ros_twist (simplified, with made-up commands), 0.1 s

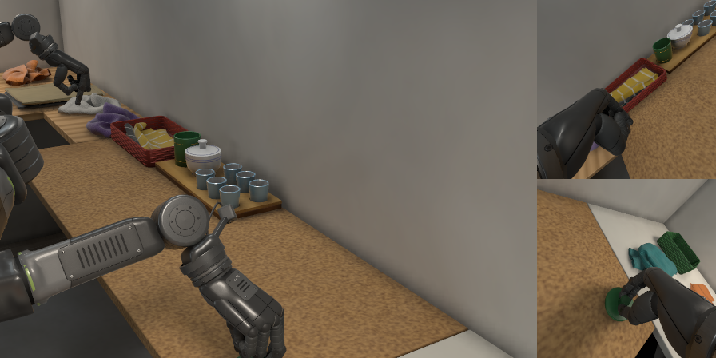R 181 -664 29, 2 1 -100, 32 -95 0, 8, tips 15 34 124, 24 58 125, 6 56 125, -10 40 60, -21 40 54. L 538 354 153, -4 -9 -99, -90 44 0, 0, tips 21 -44 81, 17 -48 125, 6 -43 74, -10 -40 66, -22 -39 60. Base. Camera -392 -1237 602, 68 65 -35, 69 -72 0

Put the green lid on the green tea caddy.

right_twist: {linear: {x: -0.001, y: -0.002, z: 0.030}, angular: {x: 0.00, y: 0.00, z: 0.00}}
right_gripper: {position: 0.000}
right_thumb: {thumb_x: -0.001, thumb_y: 0.010, thumb_z: -0.006}
right_index: {index_x: 0.000, index_y: 0.000, index_z: 0.000}
right_middle: {middle_x: 0.000, middle_y: 0.000, middle_z: 0.000}
right_ring: {ring_x: 0.001, ring_y: 0.004, ring_z: -0.010}
right_little: {little_x: -0.003, little_y: 0.011, little_z: -0.014}
left_twist: {linear: {x: 0.000, y: 0.000, z: 0.000}, angular: {x: 0.00, y: 0.00, z: 0.00}}
left_gripper: {position: 0.000}
left_thumb: {thumb_x: 0.000, thumb_y: 0.000, thumb_z: 0.000}
left_index: {index_x: 0.000, index_y: 0.000, index_z: 0.000}
left_middle: {middle_x: 0.000, middle_y: 0.000, middle_z: 0.000}
left_ring: {ring_x: 0.000, ring_y: 0.000, ring_z: 0.000}
left_little: {little_x: 0.000, little_y: 0.000, little_z: 0.000}
cmd_vel: {linear: {x: 0.000, y: 0.000}, angular: {z: 0.00}}
